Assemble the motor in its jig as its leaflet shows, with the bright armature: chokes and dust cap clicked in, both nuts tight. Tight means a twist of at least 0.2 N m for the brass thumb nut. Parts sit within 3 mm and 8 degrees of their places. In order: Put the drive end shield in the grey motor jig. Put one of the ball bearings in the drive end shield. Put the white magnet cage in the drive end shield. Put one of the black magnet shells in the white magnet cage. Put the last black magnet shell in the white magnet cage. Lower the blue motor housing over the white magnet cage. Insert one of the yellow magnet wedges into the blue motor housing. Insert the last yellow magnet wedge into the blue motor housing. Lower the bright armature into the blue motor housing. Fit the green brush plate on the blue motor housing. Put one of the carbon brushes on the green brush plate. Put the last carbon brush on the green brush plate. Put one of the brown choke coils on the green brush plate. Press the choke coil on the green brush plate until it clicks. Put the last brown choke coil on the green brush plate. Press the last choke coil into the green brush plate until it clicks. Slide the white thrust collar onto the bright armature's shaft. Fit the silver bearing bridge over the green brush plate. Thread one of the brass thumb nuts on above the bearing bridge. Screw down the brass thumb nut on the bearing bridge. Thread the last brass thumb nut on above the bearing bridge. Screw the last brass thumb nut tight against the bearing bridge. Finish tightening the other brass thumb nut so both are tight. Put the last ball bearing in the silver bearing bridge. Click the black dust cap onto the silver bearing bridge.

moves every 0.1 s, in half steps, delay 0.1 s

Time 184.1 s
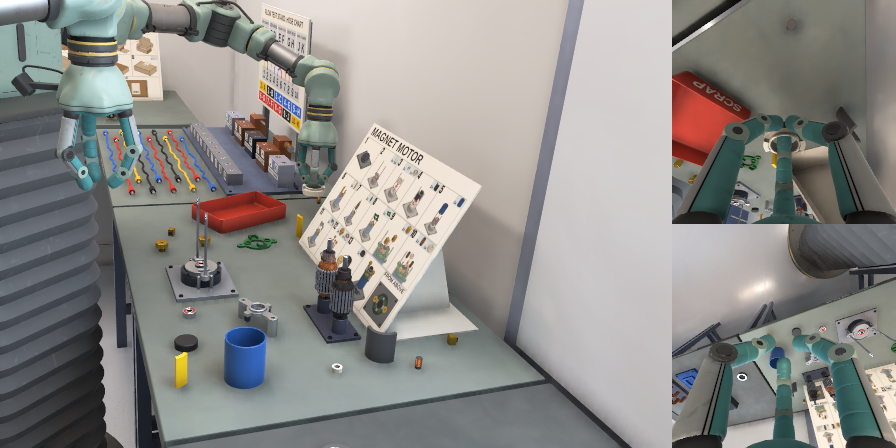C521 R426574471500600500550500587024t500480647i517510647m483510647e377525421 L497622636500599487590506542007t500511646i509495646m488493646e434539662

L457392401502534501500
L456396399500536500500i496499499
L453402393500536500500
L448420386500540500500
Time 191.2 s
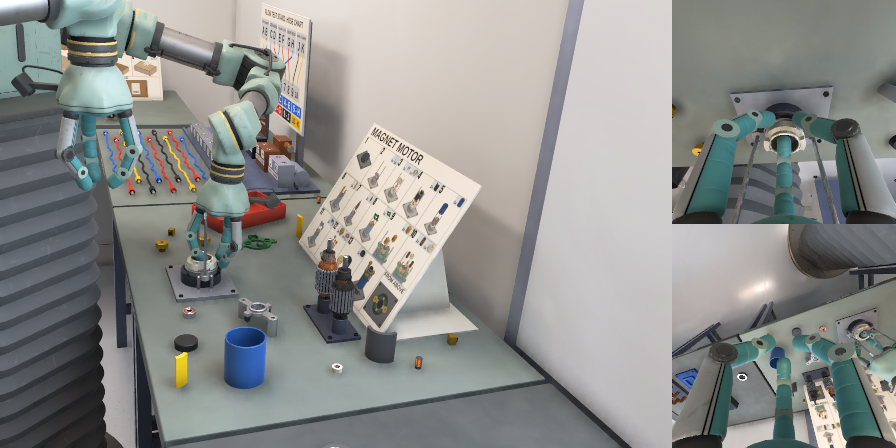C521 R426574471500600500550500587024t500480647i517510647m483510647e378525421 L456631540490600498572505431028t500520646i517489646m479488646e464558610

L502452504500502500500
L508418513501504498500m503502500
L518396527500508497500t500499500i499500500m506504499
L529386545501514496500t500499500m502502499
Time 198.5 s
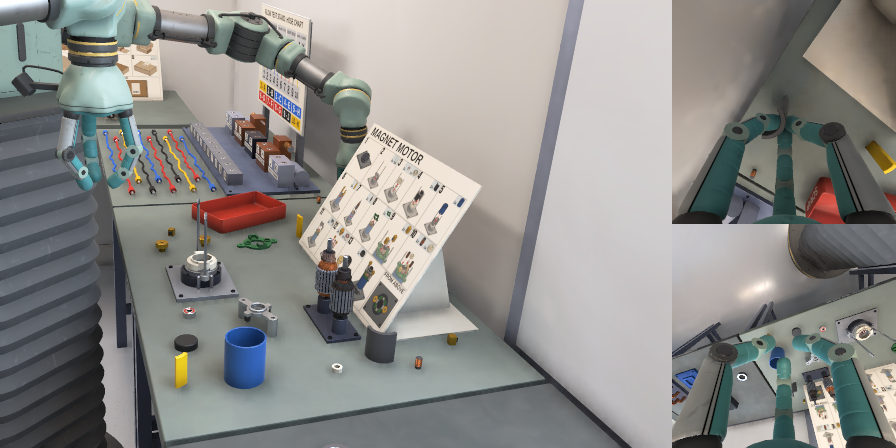C521 R426574471500600500550500587024t500480647i517510647m483510647e377525421 L523629625514599507493508401003t500509646i510494647m492497645e452543642

hold
L494486498
L491472499
L487442501
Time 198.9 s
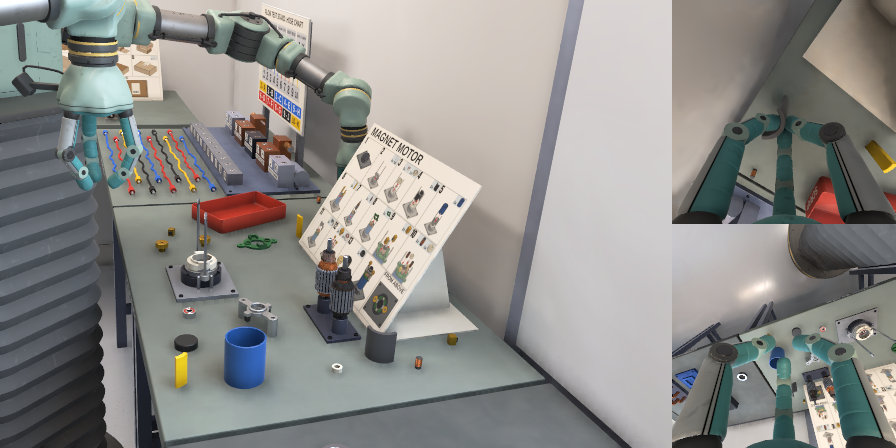C521 R426574471500600500550500587024t500480647i517510647m483510647e377525421 L523627625514599507493508401003t500509646i510494647m492496645e452543643

L483408503
L484378506
L485360507m507499497
L479362495
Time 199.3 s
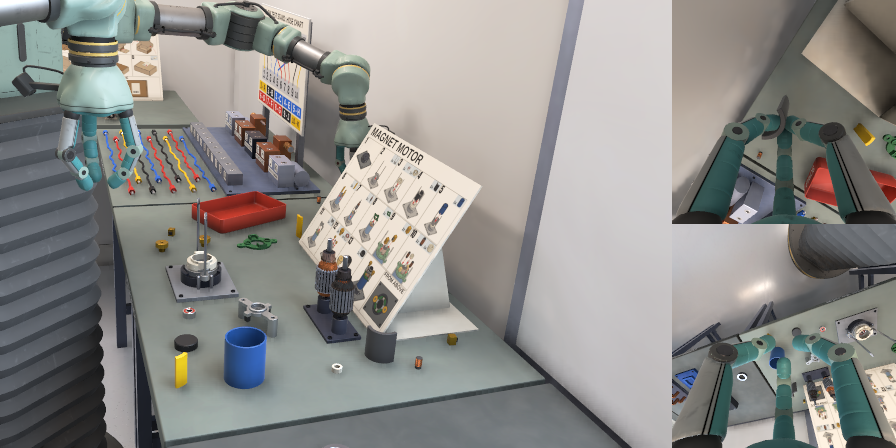C521 R426574471500600500550500587024t500480647i517510647m483510647e377525421 L521614625514599507493508401003t500509646i510494647m492496645e449538647

L466376471
L447404443
L428438418500502500500
L413466402
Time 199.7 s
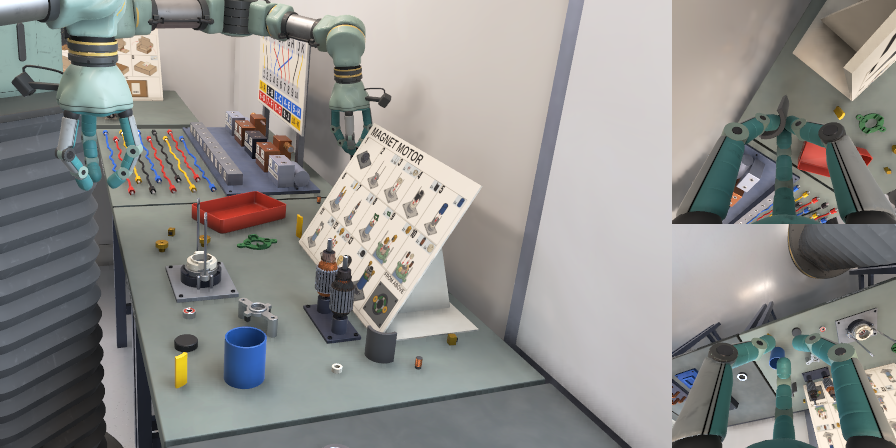C521 R426574471500600500550500587024t500480647i517510647m483510647e377525421 L516595620514599506493508401003t500508646i510494647m492496645e446532651

L405484392
L401492387500502500500
L400496385499504502500
L400496385e525492471
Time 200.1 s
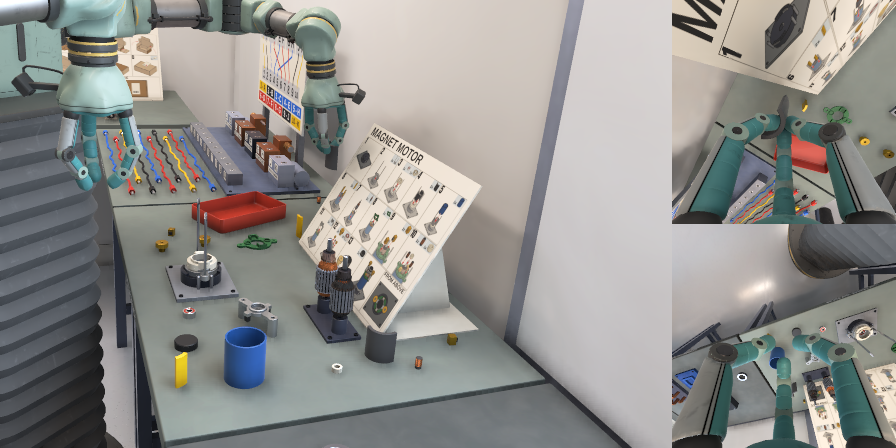C521 R426574471500600500550500587024t500480647i517510647m483510647e377525421 L499593601515599506491508401003t500508646i510494647m492496645e445532651

L400496385e533492464
L401496387499502502500e539492454
L401496387e547490440
L401498387499504502500
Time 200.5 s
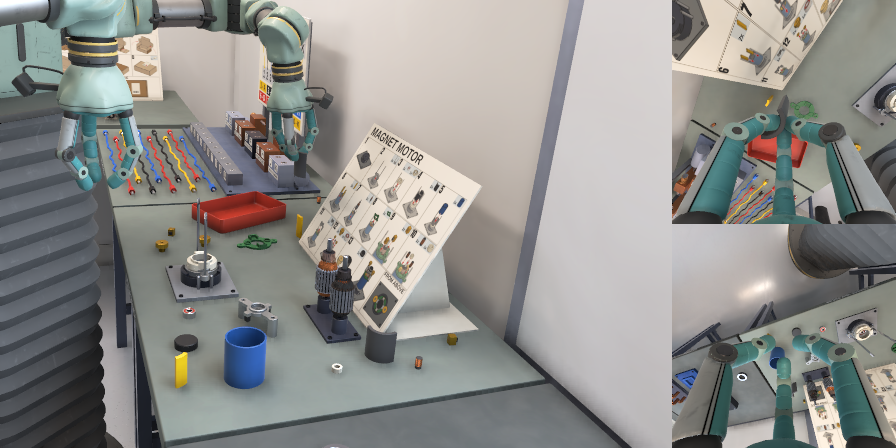C521 R426574471500600500550500587024t500480647i517510647m483510647e377525421 L485593585514599506490507401003t500508646i510494647m492496645e449531647

L400496385i490507494m506500498
L401498387
L405496384500504500500
L412506382
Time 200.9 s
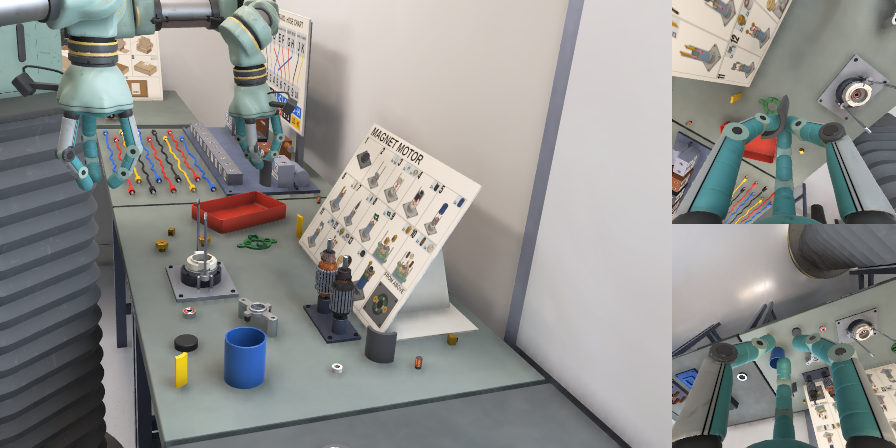C521 R426574471500600500550500587024t500480647i517510647m483510647e377525421 L469593566514599505488507401003t500508646i510494647m492496646e457529635

L419518379
L424540383497502500500
L425564394
L424584413497502500500
